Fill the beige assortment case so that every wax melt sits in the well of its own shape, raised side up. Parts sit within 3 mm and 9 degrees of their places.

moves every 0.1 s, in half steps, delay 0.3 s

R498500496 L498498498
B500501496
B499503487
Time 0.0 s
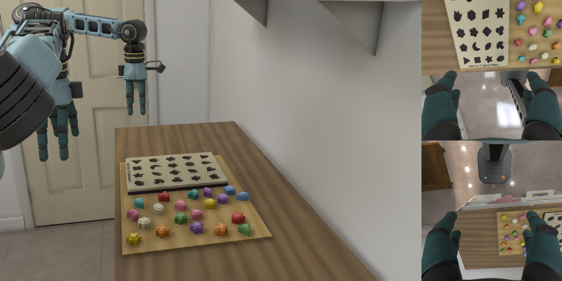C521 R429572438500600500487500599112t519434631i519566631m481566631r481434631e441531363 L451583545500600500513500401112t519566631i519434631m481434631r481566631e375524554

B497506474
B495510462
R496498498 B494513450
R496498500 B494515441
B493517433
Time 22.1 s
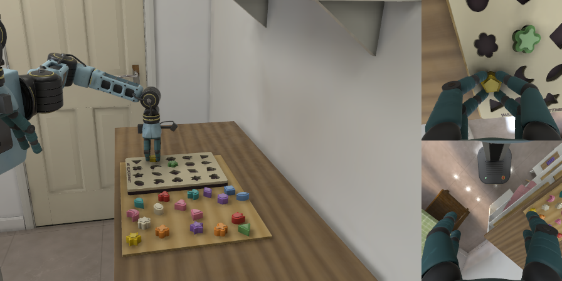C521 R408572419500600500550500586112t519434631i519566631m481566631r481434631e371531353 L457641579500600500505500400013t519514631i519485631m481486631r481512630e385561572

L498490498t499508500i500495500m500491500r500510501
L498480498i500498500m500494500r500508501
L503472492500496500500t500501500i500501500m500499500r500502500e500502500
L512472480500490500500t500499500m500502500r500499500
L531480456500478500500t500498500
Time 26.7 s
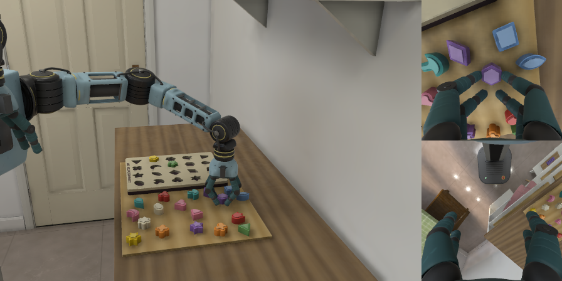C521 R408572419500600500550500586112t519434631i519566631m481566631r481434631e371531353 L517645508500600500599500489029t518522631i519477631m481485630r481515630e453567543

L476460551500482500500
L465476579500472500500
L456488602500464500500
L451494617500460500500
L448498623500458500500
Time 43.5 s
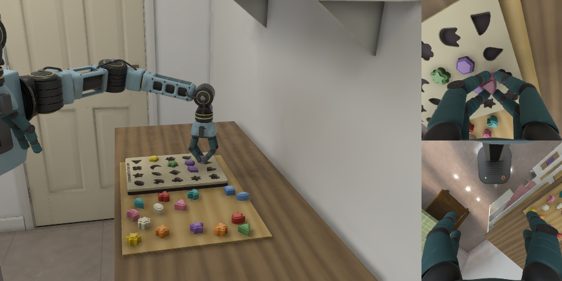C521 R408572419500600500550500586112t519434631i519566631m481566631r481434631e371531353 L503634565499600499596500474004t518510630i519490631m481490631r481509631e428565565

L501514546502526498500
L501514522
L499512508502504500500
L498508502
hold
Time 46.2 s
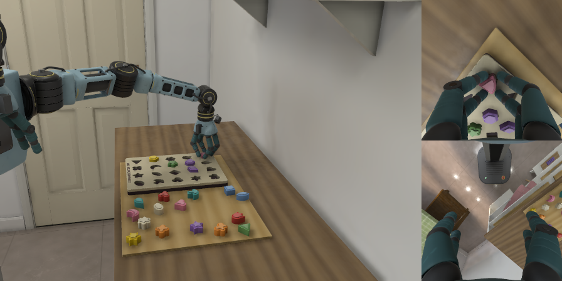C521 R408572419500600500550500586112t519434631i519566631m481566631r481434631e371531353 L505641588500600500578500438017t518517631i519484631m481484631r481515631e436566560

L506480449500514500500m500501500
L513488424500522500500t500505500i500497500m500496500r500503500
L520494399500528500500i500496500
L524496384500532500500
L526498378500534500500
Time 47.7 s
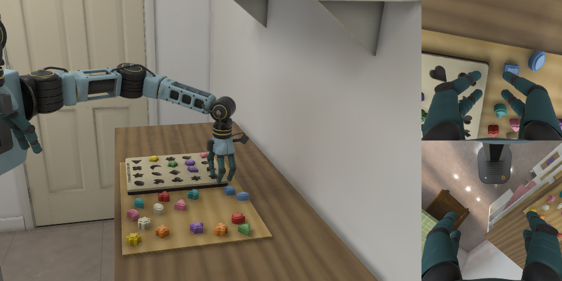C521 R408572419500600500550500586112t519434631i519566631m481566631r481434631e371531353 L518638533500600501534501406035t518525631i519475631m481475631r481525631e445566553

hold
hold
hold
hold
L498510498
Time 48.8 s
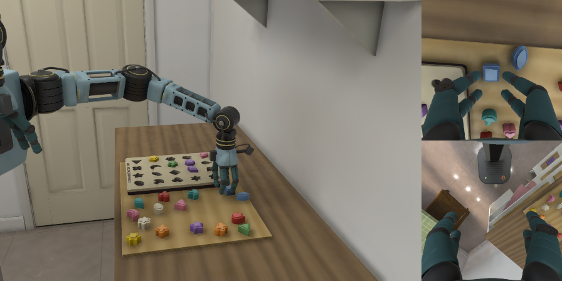C521 R408572419500600500550500586112t519434631i519566631m481566631r481434631e371531353 L520643525500600500526500404034t518525631i519475631m481475631r481525631e449566548

hold
L498496500t500502501i500498501
Lt500502500m500504500r500496500
Lt500498499i500504499m500502499r500498499
Lt500493498i500510497m500506498r500494498
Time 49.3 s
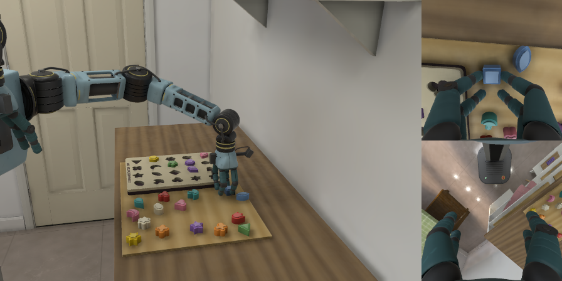C521 R408572419500600500550500586112t519434631i519566631m481566631r481434631e371531353 L520645525500600500527500404026t518521631i519479631m481482631r481518631e450567547

L496498498t500491498i500512496m500508497r500492497
Li500511497
hold
L498490498t500492498i500513496m500504499r500496499
L498476500i500514496m500503499r500497499
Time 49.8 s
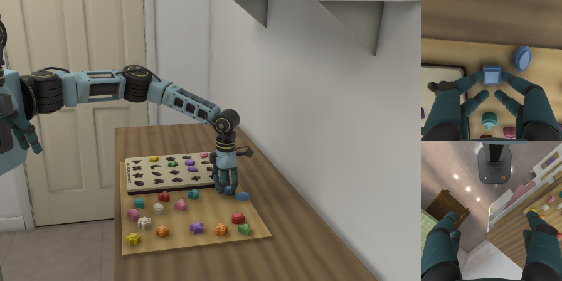C521 R408572419500600500550500586112t519434631i519566631m481566631r481434631e371531353 L520645525500600500527500404025t518520631i519480631m481489629r481511629e450567547

L494460501500498500500r500497499
L488446503500496500500i500514495m500502499
L471446513500488500500
L447458526500478500500
L422476541500466500500
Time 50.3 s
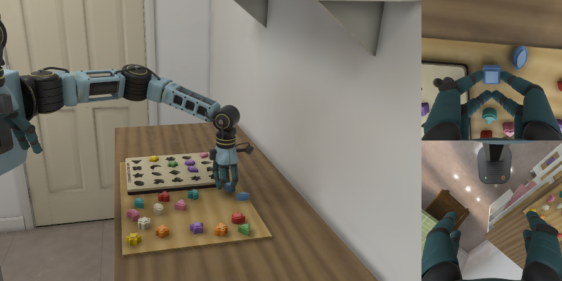C521 R408572419500600500550500586112t519434631i519566631m481566631r481434631e371531353 L520641525500600500527500404024t518520631i519480631m481493628r481507628e449566548

L404488554500458500500
L390496561498452502500
L385498564498450502500
L385500564500448502500e388508554
L385500562500448502500e385508546
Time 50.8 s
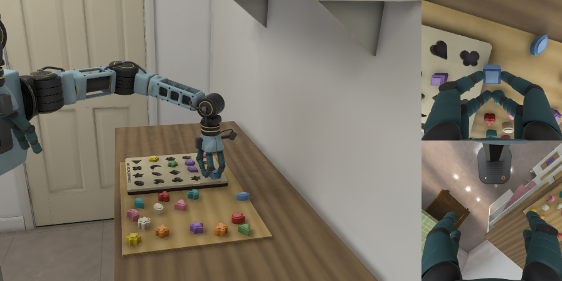C521 R408572419500600500550500586112t519434631i519566631m481566631r481434631e371531353 L506634533501600500546500411024t518520631i519480631m481493627r481507628e438565559

L394504557500452502500e395510533
L409508549498458502500
L434512538500470502500
L458516523500482502500
L479516511500492502500
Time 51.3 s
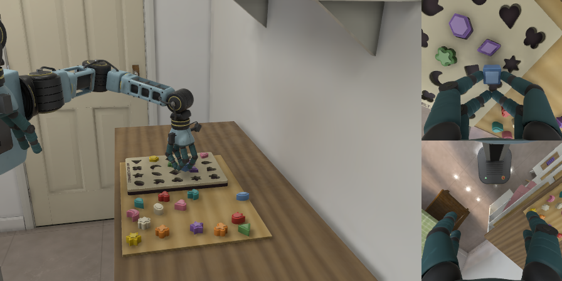C521 R408572419500600500550500586112t519434631i519566631m481566631r481434631e371531353 L483635546501600500575500434024t518520631i519480631m481493627r481507628e414566571

L490514503
L496508500
hold
hold
hold
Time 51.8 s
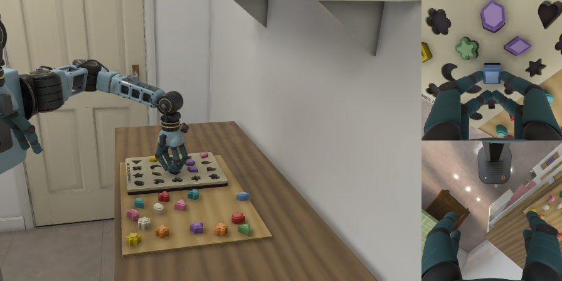C521 R408572419500600500550500586112t519434631i519566631m481566631r481434631e371530353 L476638550500600500582500443024t518520631i519480631m481493627r481507628e405566573

L498500498
L498502498500498500500
L498506500
L498508500
L498510500
L498510498
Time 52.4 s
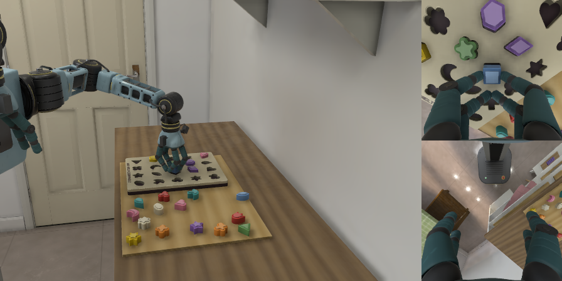C521 R408572419500600500550500586112t519434631i519566631m481566631r481434631e371530353 L476639550500600500582500443024t518520631i519480631m481493627r481507628e405566572

L498508498
hold
L496500500
hold
hold
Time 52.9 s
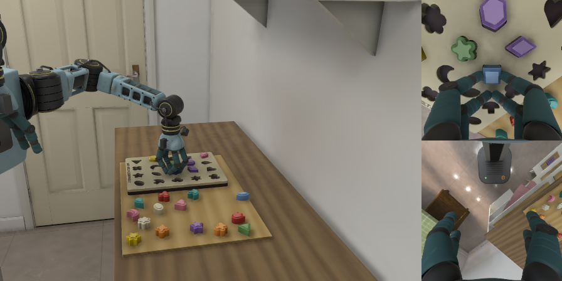C521 R408572419500600500550500586112t519434631i519566631m481566631r481434631e371530353 L477641550500600500582500443024t518520631i519480631m481493627r481507628e406566572

hold
L498500498t500493498i500510497r500499499
Lt500498499i500503499m500501500r500499500
Lt500501500i500499500m500499500r500501500
Lt500503500i500497500m500497500r500503500
L496490500t500505500i500496500m500495500r500505500
L498480498
L501474490500496500500t500501500i500499500m500491502r500509502
L509472477500490500500t500499500m500490502r500510502
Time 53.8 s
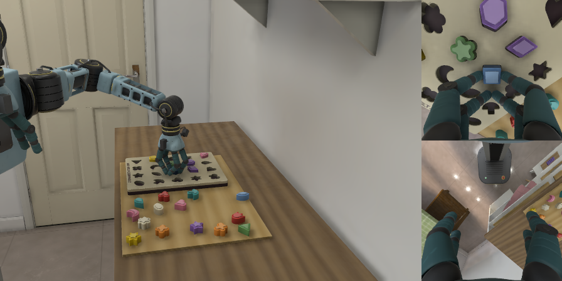C521 R408572419500600500550500586112t519434631i519566631m481566631r481434631e371530353 L476641550500600500582500443028t518522631i519478631m481492628r481508628e406566572

L522480449500478500500m500490503r500510503e536506494
L535488423500466500500t500503500i500496500m500488502r500512502
L546496398500454500500t500504500
L551498383500448500500m500493501
L554498377500444498500
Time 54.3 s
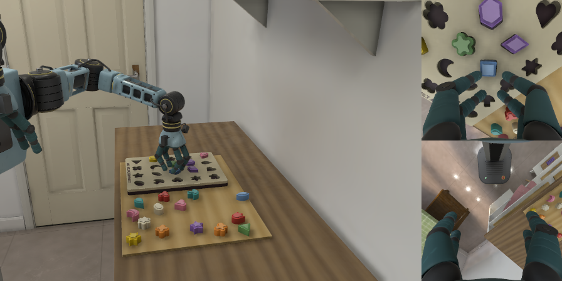C521 R407572419500600500550500586112t519434631i519566631m481566631r481434631e371530353 L478637547500600500586500448032t518524631i519476631m481482629r481519630e408566572

L556498375500444498500
L556498377500444498500
L556498377500444498500r500501500
L556498377498442498500
L556498377498442498500
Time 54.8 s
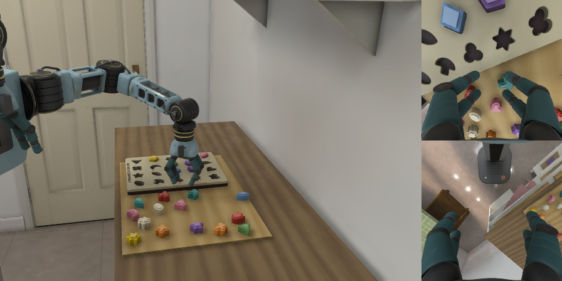C521 R408572419500600500550500586112t519434631i519566631m481566631r481434631e371531353 L490637523500600500599500483040t518528631i519472631m481473631r481527631e428565565

L556498379500442498500e588494407
L556498381500444498500e580492398
L557500382500444498500
L555502385500444498500
L550508393500448498500
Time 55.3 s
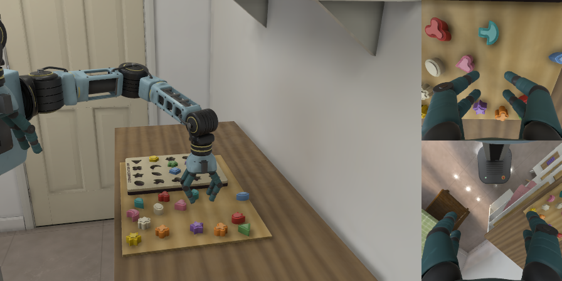C521 R408572419500600500550500586112t519434631i519566631m481566631r481434631e371530353 L502637497499600500597501525040t518528631i519472631m481472631r481528631e449565549

L543510406500454498500
L530510434498468498500
L517508460498480498500
hold
L502500496500496498500
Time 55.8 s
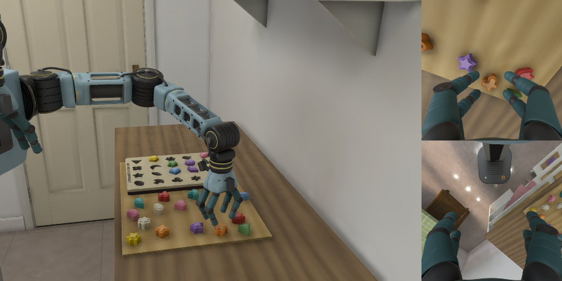C521 R408572418500600500550500586112t519434631i519566631m481566631r481434631e371530353 L514638473499600501580500560040t518528631i519472631m481472631r481528631e462565525

hold
hold
hold
L496512500
L496524500500498500500
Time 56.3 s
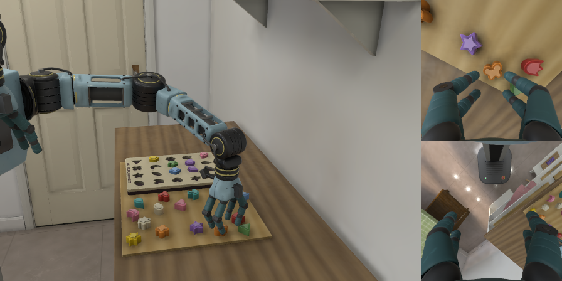C521 R408572419500600500550500586112t519434631i519566631m481566631r481434631e371530353 L517640468500600500574500567040t518528631i519472631m481472631r481528631e463566520

L496530500
L498526500t500494500i500506500m500506500r500495500
Lt500498500i500502500m500502500r500498500
Lt500496499i500508498m500508498r500493499
Lt501500500i500501500m500505500r500496500
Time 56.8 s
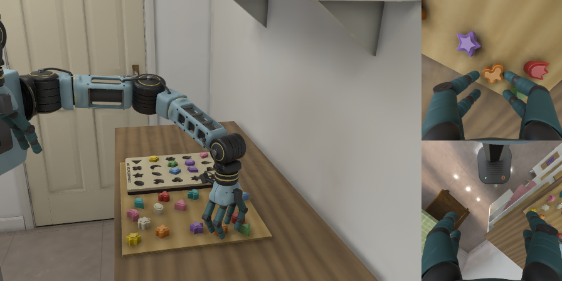C521 R408572419500600500550500586112t519434631i519566631m481566631r481434631e371530353 L517643468499600500573500568040t518528631i519472631m481472631r481528631e463567519

Lm500505500r500496500
Lt500501501m500503501r500496501
Lm500503500
Lr500496500
Lt500495499i500506499m500505499r500496499
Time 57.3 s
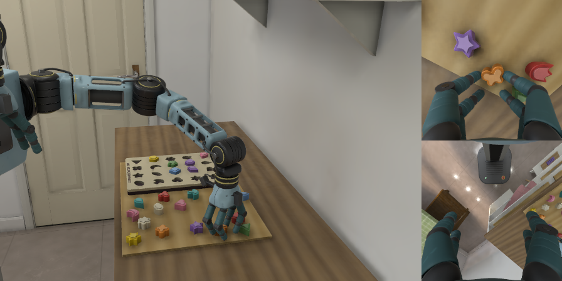C521 R408572419500600500550500586112t519434631i519566631m481566631r481434631e371530353 L517645468500600500573500568034t519526631i519475631m481480631r481522631e463568519

Lt500492498i500511497m500510497r500491497
Lt500492498i500512497
L498490498t500491497i500514496m500509496r500491496
L498476498m500506498
L496458502500502498500t500490498i500515496m500505498r500495498
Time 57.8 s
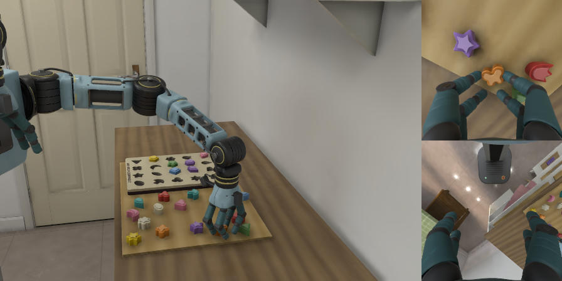C521 R408572419500600500550500586112t519434631i519566631m481566631r481434631e371530353 L517645468500600500573500568032t519524631i519477631m481487630r481515630e463568519

L495446507500506498500
L494446519500518500500t500491498r500498500
L492460535500534500500
L490476556500552500500
L486490572500566500500
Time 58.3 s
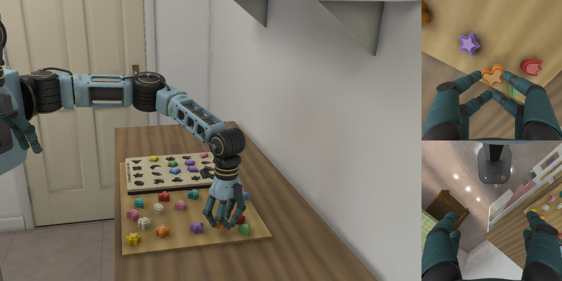C521 R408572419500600500550500586112t519434631i519566631m481566631r481434631e371530353 L517638469500600500575500566031t519523631i519477631m481494627r481508627e463566521

L486496582500574500500
L484498586502578500500
L485498590502580500500
L483498591502580500500
L483498593500580502500
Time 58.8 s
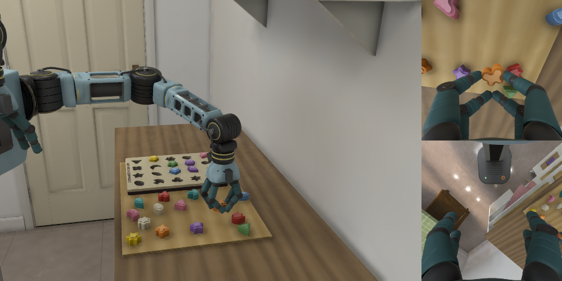C521 R408572419500600500550500586112t519434631i519566631m481566631r481434631e371530353 L515634482500600499596500530031t519523631i519477631m481494627r481508627e459564531

L483498593500580500500
L483498595500580500500
L485498596502580500500
L486498598502580500500
L486498600502580500500
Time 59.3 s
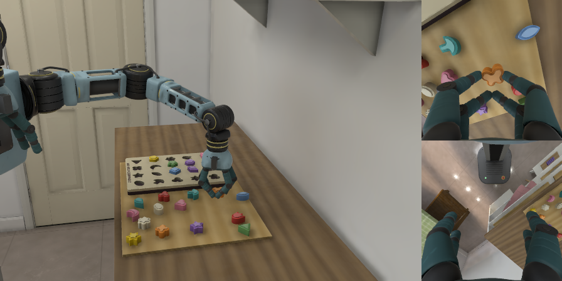C521 R408572419500600500550500586112t519434631i519566631m481566631r481434631e371530353 L512634502500600499596500471031t519523631i519477631m481494627r481508627e452564545

L486498600500580500500
L488498600500580500500
L490498602500580500500
L490500602502580500500
L491502594502574500500
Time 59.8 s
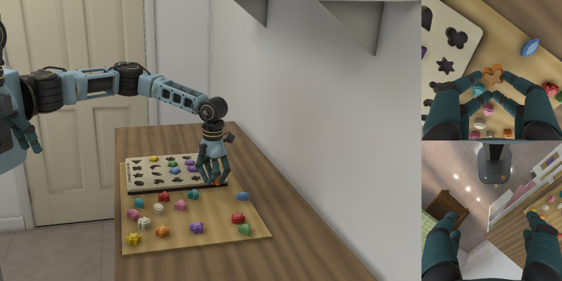C521 R408572419500600500550500586112t519434631i519566631m481566631r481434631e371530353 L510634523500600499563499422031t519523631i519477631m481494627r481508627e442565555

L493506579502562500500
L495510559500546500500
L496514535500528500500
L498514516
L498512504502506500500
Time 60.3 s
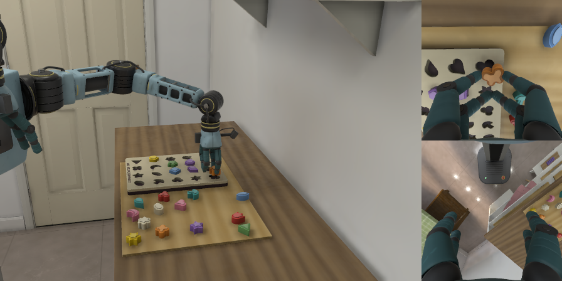C521 R408572419500600500550500586112t519434631i519566631m481566631r481434631e371530353 L508635543500600500515500401031t519523631i519477631m481494627r481508627e435565561

L498508500
hold
hold
hold
hold
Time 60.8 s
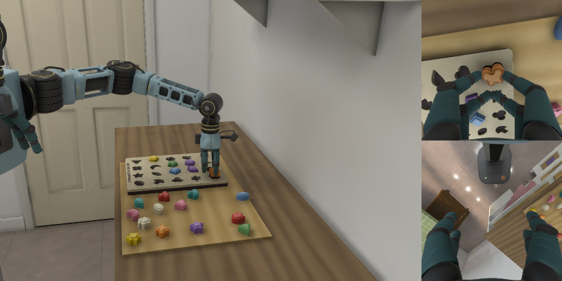C521 R408572419500600500550500586112t519434631i519566631m481566631r481434631e371530353 L508638546499600500505500400031t519523631i519477631m481494627r481508627e435565561

L496500498500498500500
L498504498
L498508498
L498508500
L496508500
L496508498
hold
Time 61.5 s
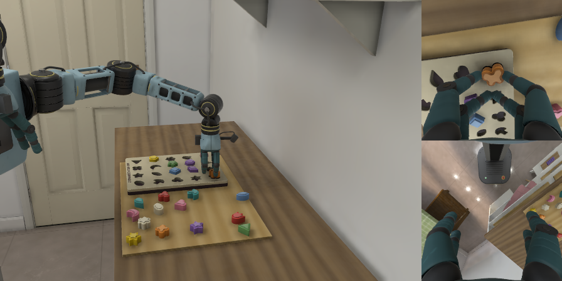C521 R408572419500600500550500586112t519434631i519566631m481566631r481434631e371530353 L508639546499600500506500400031t519523631i519477631m481494627r481508627e436565561

L498502498
hold
hold
hold
Lt500496499i500508498m500501500r500499500
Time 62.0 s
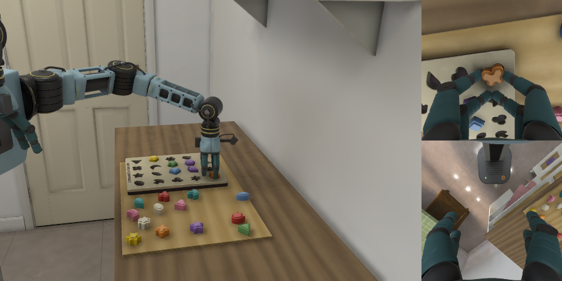C521 R408572419500600500550500586112t519434631i519566631m481566631r481434631e371530353 L508641546499600500506500400030t519523631i519477631m481494627r481508627e436565560

L496500500t500499500i500499500m500499500r500499500
Lt500502500i500498500m500498500r500502500
L498498498t500504500i500496500m500496500r500505500
L498490498t500506500i500495500m500487502r500513502
L498480498t500506500i500494500m500484503r500515503
L501472494t500501500i500499500m500485503r500513503
L508472483500498500500t500498500m500490502r500509502
L522480463500496500500m500494501r500506501
L536490443t500495500i500505500m500502501r500498501
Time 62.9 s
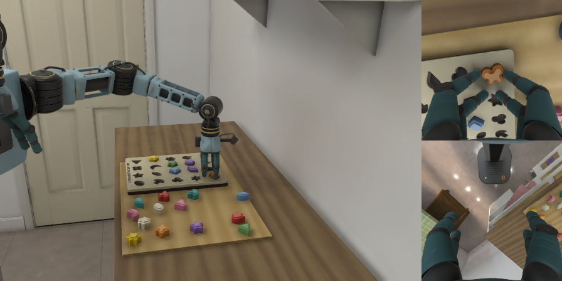C521 R408572419500600500550500586112t519434631i519566631m481566631r481434631e371530353 L508640546499600500506500400042t519530631i519472631m481484629r481517629e436565561

L548496426500494500500t500495500i500505500
L554498415500494498500t500495500i500505500
L558500411500492498500t500498499i500504499m500503499r500497499
L558504411500492498500t500494499i500509498m500508498r500491498
L553508417t500499500i500501500m500501500r500500499
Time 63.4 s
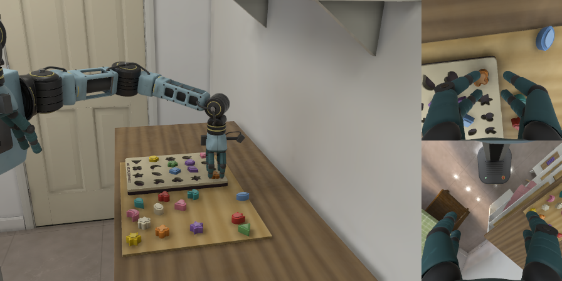C521 R408572419500600500550500586112t519434631i519566631m481566631r481434631e371530353 L514637538499600500509500400035t519525631i519475631m481476631r481524631e442565556

L546510428500494498500m500499501r500501501
L532510448r500504501
L518508468
L506504485
Lm500499500
